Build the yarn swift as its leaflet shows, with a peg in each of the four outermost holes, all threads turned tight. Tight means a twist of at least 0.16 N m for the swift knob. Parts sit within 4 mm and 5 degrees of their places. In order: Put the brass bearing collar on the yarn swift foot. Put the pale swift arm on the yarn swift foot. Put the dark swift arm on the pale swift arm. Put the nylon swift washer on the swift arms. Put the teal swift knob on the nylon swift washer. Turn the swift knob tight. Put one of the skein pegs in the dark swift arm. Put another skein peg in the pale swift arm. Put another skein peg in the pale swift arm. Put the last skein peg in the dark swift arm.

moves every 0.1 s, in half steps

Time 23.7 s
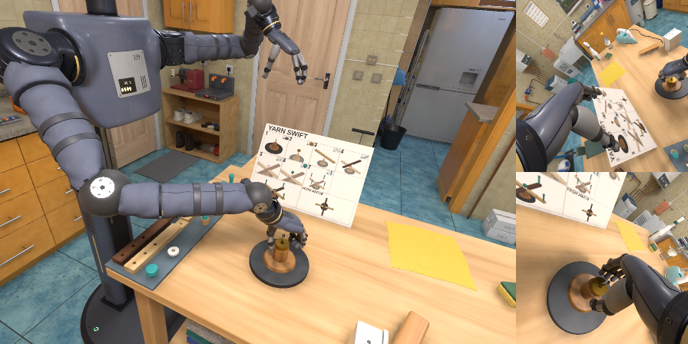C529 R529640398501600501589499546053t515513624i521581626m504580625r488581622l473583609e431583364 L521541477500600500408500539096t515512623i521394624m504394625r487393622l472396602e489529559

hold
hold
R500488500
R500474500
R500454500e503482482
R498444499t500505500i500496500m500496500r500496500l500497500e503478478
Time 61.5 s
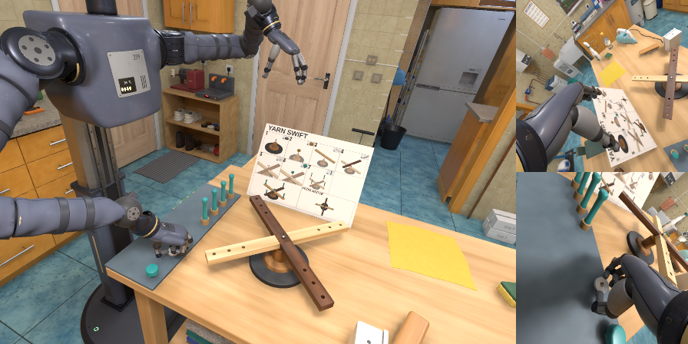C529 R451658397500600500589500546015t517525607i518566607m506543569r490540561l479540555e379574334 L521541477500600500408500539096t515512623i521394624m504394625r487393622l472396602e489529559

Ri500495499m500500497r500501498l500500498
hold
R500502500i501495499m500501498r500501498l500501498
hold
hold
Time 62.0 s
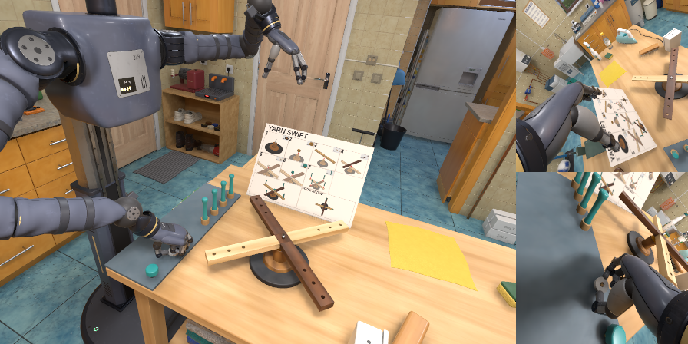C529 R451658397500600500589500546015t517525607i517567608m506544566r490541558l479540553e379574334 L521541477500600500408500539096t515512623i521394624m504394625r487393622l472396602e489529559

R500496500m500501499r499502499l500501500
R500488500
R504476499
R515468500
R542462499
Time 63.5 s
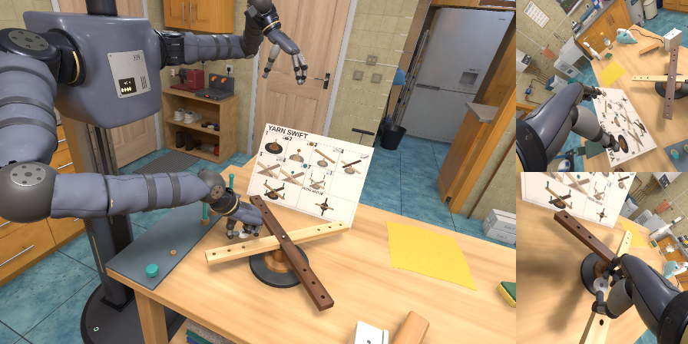C529 R504633396500600500589500546016t517525607i518567608m506545565r490542557l478541552e419566339 L521541477500600500408500539096t515512623i521394624m504394625r487393622l472396602e489529558

R604478491
R597484491
R588490492
R564496495e548492540
R539498497
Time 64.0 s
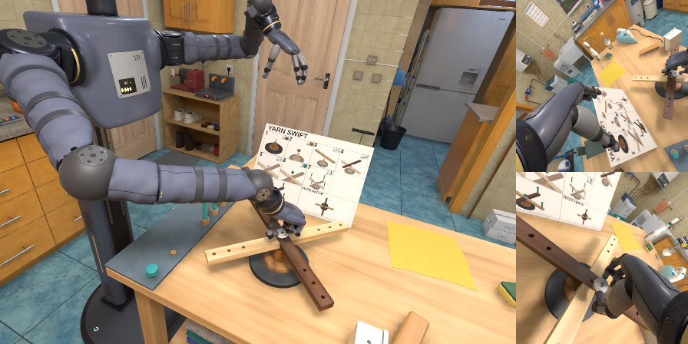C529 R528630394500600500589500546016t517525607i518567608m506545565r490542557l478541552e436563352 L522541477500600500408500539096t515512623i521394624m504394625r487393622l472396602e489529558

R518500497498500499500
R504500499
hold
hold
hold
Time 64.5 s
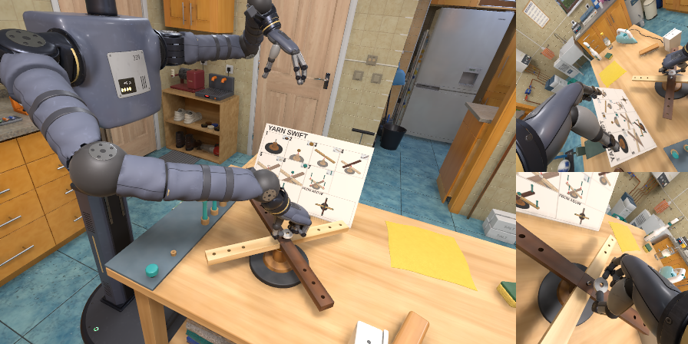C529 R531629394500600500589500546016t517525607i518567608m506545565r490542557l478541552e438563354 L521541477500600500408500539096t515512623i521394624m504394625r487393622l472396602e489529558

hold
hold
R495502509
R490504518
R490508518
R494510513
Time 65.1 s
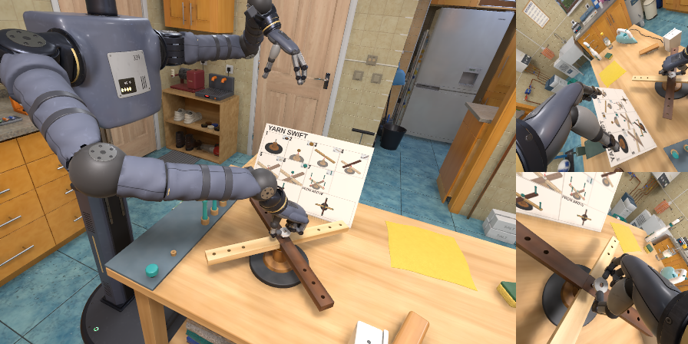C529 R529630396500600500589500546016t517525607i518567608m506545565r490542557l478541552e438563354 L521541477500600500408500539096t515512623i521394624m504394625r487393622l472396602e489529558

R498508508
R499508502
R500512500
R500516500
R499520502
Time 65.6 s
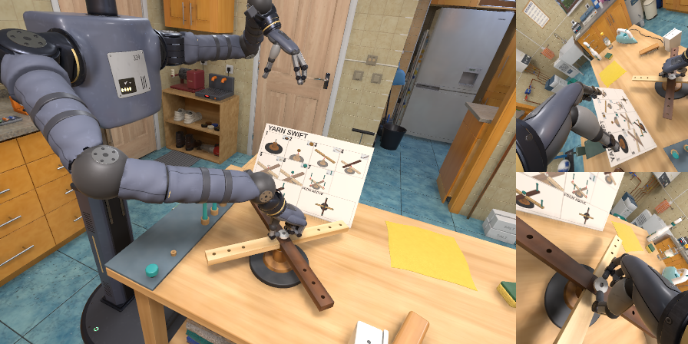C529 R529634397500600500589500546016t517525607i518567608m506545565r490542557l478541552e438565355 L521541477500600500408500539096t515512623i521394624m504394625r487393622l472396602e489529558

R500520500
R500512500
hold
hold
hold
Rt499501500i500497499
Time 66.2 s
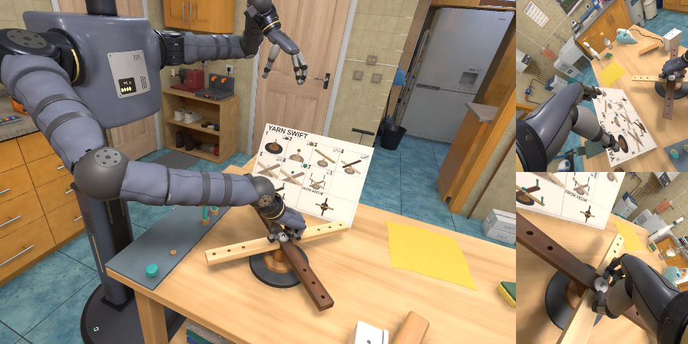C529 R529636398500600500589500546016t517525607i518567608m506545565r490542557l478541552e438566356 L521541477500600500408500539096t515512623i521394624m504394625r487393622l472396602e489529558

Rt500500501i500499500
Rt500498500i500502500
Rt500497500i500503500
Rt500495501i500504500
Rt499494500i499507500m500499502r500500502l500500502
Ri499507499m500499505r500500503
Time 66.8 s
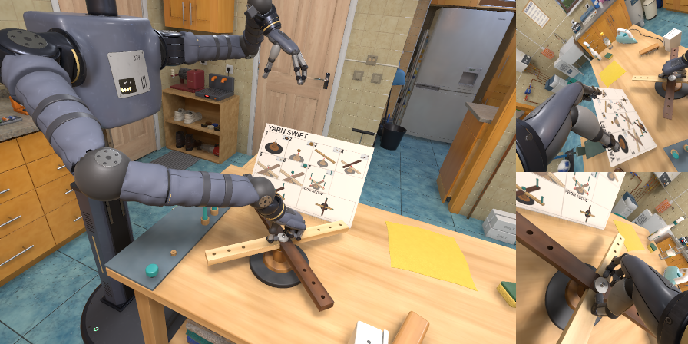C529 R529636398500600500589500546023t517520607i517571608m506545565r490542558l478541553e438566356 L522541477500600500408500539096t515512623i521394624m504394625r487393622l472396602e489529558

R498500499i499507499m500499507r500500504l501497503
Ri499503499m500500506r500500504l501498503
Ri499500500m500500504r500498504l500500503
R500494500i500498500r500498504l500500503
R500482500m500500502
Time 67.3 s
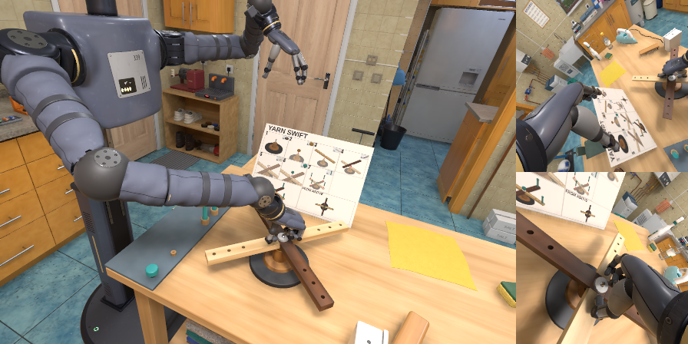C529 R529636397500600500589500546027t516518607i516576607m506544573r490541564l478540558e438566356 L521541477500600500408500539096t515512623i521394624m504394625r487393622l472396602e489529558

R500470500r500500502
R500462500l501500501
R500468500
hold
hold
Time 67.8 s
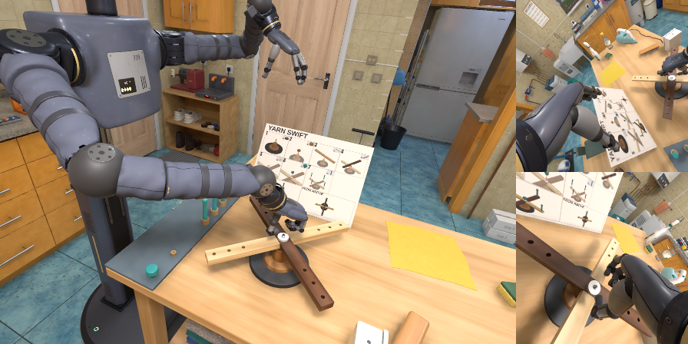C529 R529629397500600499589500546027t516518607i516575607m506544574r490540566l479539559e437563353 L521541477500600500408500539096t515512623i521394624m504394625r487393622l472396602e489529558

R500500500
hold
Rt501500501i500501502
Rt502496508i499507510
Rt503486515i498518516
Rt499476515i499524514
Rt498476509i500518507
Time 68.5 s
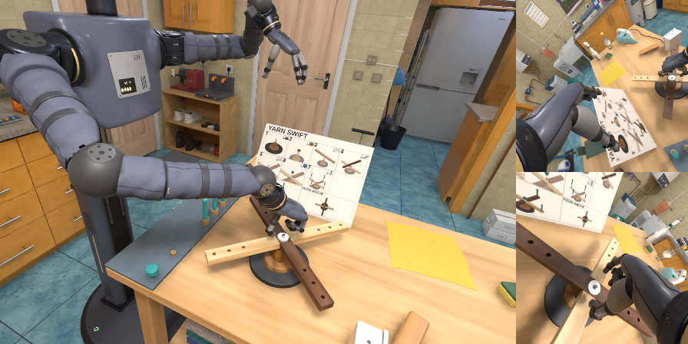C529 R529629397500600500589500546049t518505621i514594624m506544574r490541566l479539559e437563353 L521541477500600500408500539096t515512623i521394624m504394625r487393622l472396602e489529558

Rt500484502
Rt499492499i501505499
Rt499497499
hold
hold
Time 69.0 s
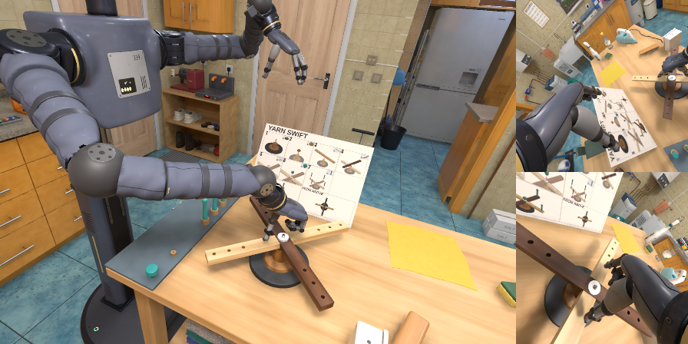C529 R529629397500600500589500546072t516488623i515606624m506544574r490541566l479539559e437563353 L521541477500600500408500539096t515512623i521394624m504394625r487393622l472396602e489529558

hold
R488498498t499513502i499492502
R471494497t499517502i499488502
R447494494501496498500t500516501i500489501e463492459
R425492491503490499500t500511500i500488500
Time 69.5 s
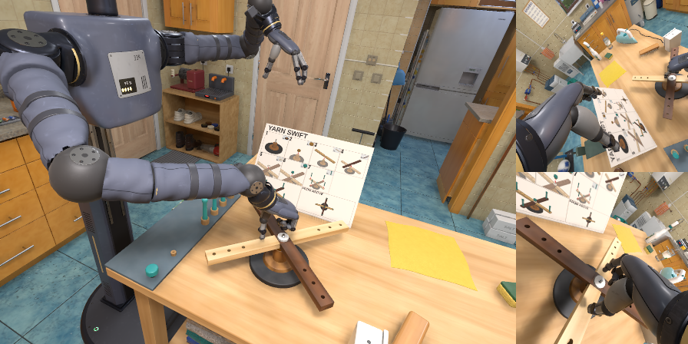C529 R521628397501600500588499548049t515505625i515593626m506544574r490541566l479539559e433563348 L522541477500600500408500539096t515512623i521394624m504394625r487393622l472396602e489529558

R409494490502486501500t500510500i500490500
R399500489499484502500t500507500i500489500
R397504487499482504500t500505500i500489500
R397508487499482504500t500503500i500496500
R398512485499480504500i500496500e430484461
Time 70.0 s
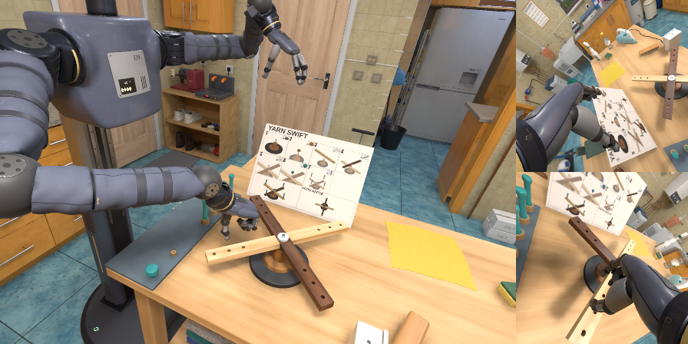C529 R494629393500600499579500561033t515513625i515579626m506544574r490541566l479539559e414561335 L521541477500600500408500539096t515512623i521394624m504394625r487393622l472396602e489529559

R398516483499480504500t500502500e431482466
R400520479499480502500t500498500i500499500e428484469
R401528475501480503500t500504499i500495499m500500499r500500499l500500499
R406530473502480501500t500502500i500499500m500499500r500499500l500499500
R406532473502480501500t500505500i500495500m500500499r500500499
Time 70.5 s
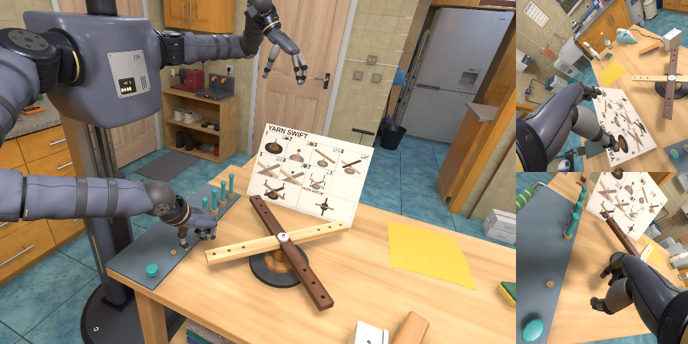C529 R467635387500600499566501575029t515516624i515576625m506543574r490540566l479539559e394557327 L521541477500600500408500539096t515512623i521394624m504394625r487393622l472396602e489529559

R406536473502480501500t500501500i500502500m500500501r500500501l500500501
R408536471500482500500
R417534472500486500500t500499500m500500501
R426530475502488501500
R447524483502492501500
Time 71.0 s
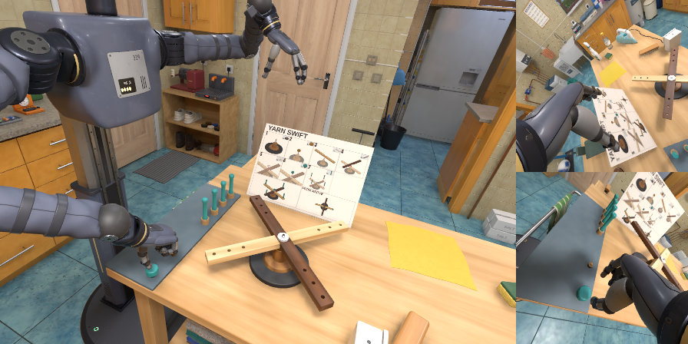C529 R445644379500600500555500583029t515517624i515578625m506544575r490540566l478539560e377553324 L521541477500600500408500539096t515512623i521394624m504394625r487393622l472396602e489529559

R468514488500496500500
R485506495
hold
hold
hold
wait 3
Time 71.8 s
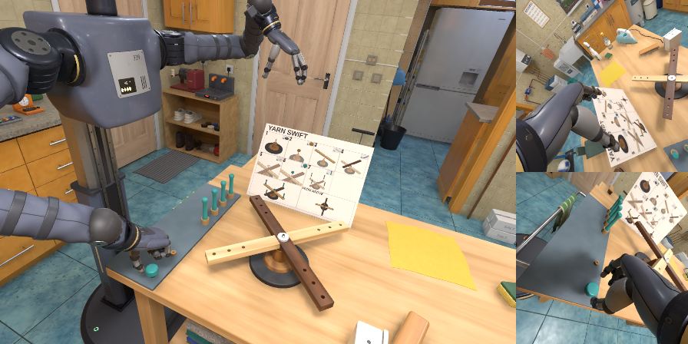C529 R442645378500600500554500584029t515517625i515578625m506544575r490540566l478539560e374553324 L521541477500600500408500539096t515512623i521394624m504394625r487393622l472396602e489529558

R500508500
R498516499
R496522499
R496526499
R498524499
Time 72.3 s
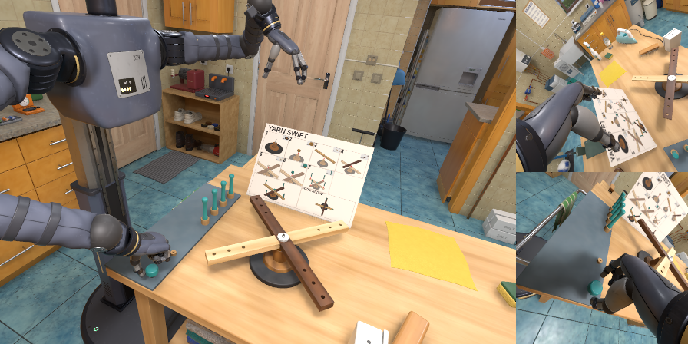C529 R441650378500600500554500584029t515517625i515578625m506544575r490540566l478539560e375555325 L521541477500600500408500539096t515512623i521394624m504394625r487393622l472396602e489529558

R500516500t500505500i500496500
R500510500t500506500
Ri500496500
Rt500505500i500496500
Rt500504500i500496500
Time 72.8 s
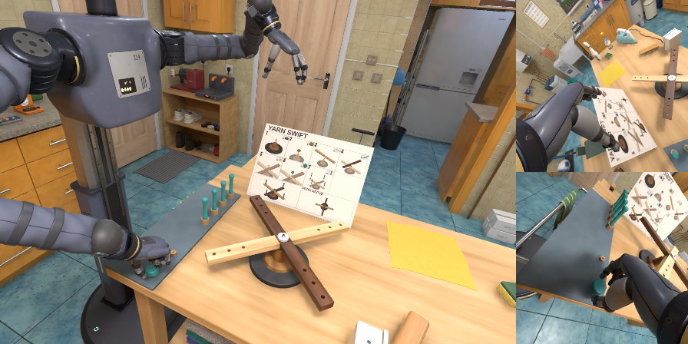C529 R441652378500600500554500584021t515523625i515573625m506543575r490540566l478539560e376556325 L521541477500600500408500539096t515512623i521394624m504394625r487393622l472396602e489529558

Rt500504500i500496500
Rt500505500i500496500
Rt500505500i500496500
Rt500503499i500498499
Rt501508497i501492498m500500498r500500498l501500498
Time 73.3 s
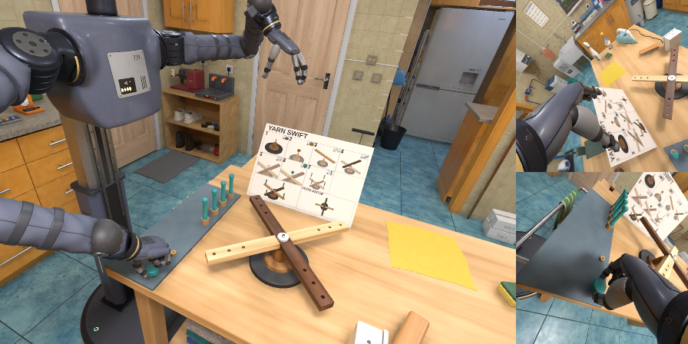C529 R441652378500600500554500584016t515526625i515570625m506543575r490540566l478539560e376556325 L521541477500600500408500539096t515512623i521394624m504394625r487393622l472396602e489529558

Rt501515495i502485496m500500497r500500497l501500497
Rt501517495i502483496m500500497
Rm500500497r500500497l501500497
R500498500t501515496m500500497r500500497
R500488500m500500497l501500498
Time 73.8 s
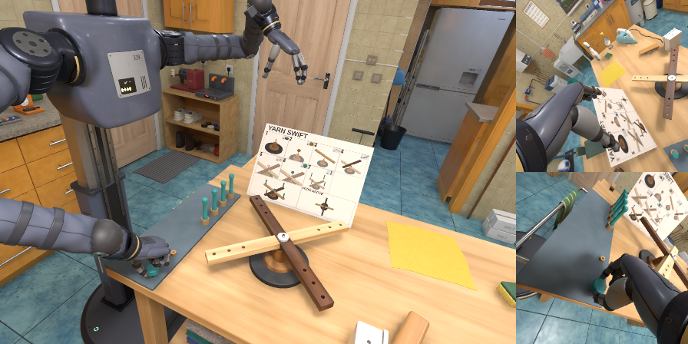C529 R441652378500600500554500584014t515528624i516569625m506544570r490540562l479539556e376556325 L521541477500600500408500539096t515512623i521394624m504394625r487393622l472396602e489529558

R504476501m500500497r500500497l500500498
R518462508e508482494
R536454513i502485496m500500497r500501497l500500498
R560452521500498500500
R582454526m500500497r500501498l500501498
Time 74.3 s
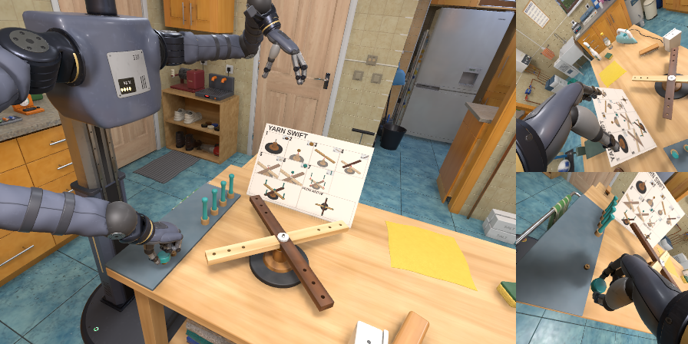C529 R451641382500600500554500584014t515527624i516569625m506544566r490541558l479539553e380553324 L521541477500600500408500539096t515512623i521394624m504394625r487393622l472396602e489529558

R590456528
R592456529m500501498r500501498
R592458529
R594460527m500501499l500501499
R595466524t502516496r499501499e581500521
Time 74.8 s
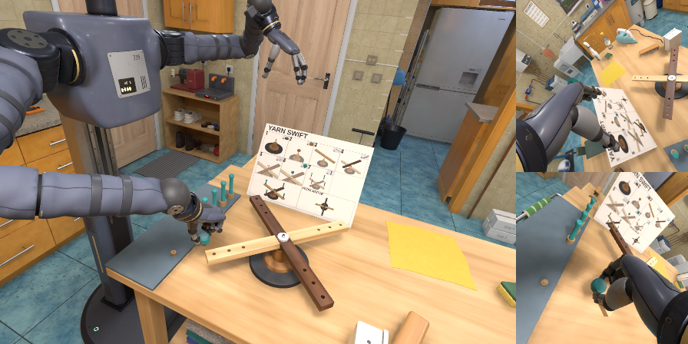C529 R477630389500600500554500584014t515527624i516569625m506545563r490542556l478541551e400556328 L521541477500600500408500539096t515512623i521394624m504394625r487393622l472396602e489529558

R598470520e582498526
R600474517e580502531
R601478513e578504537
R601482511e579502544
R604486510
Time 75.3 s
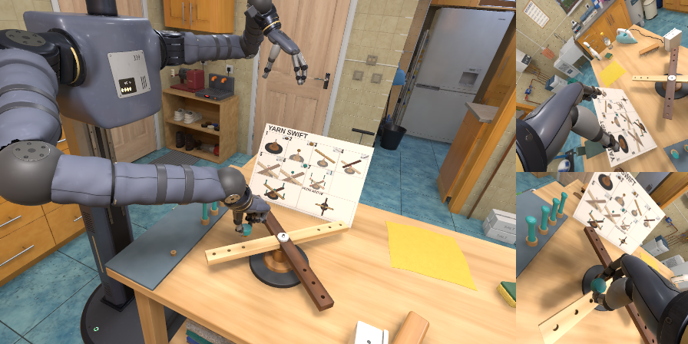C529 R504624393500600500553500584014t515528624i516569625m506545563r490542556l478541551e422557337 L521541477500600500408500539096t515512623i521394624m504394625r487393622l472396602e489529558

R605490508
R601492505
R596492503
R587496502
R562498503
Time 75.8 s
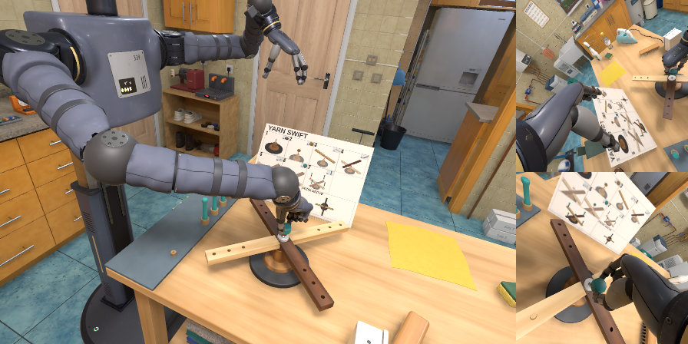C529 R530622395500600500553500585014t515528624i516569625m506545563r490542556l478541551e443558357 L522541477500600500408500539096t515512623i521394624m504394625r487393622l472396602e489529558

R535498501
R516500497
R503500497
hold
hold
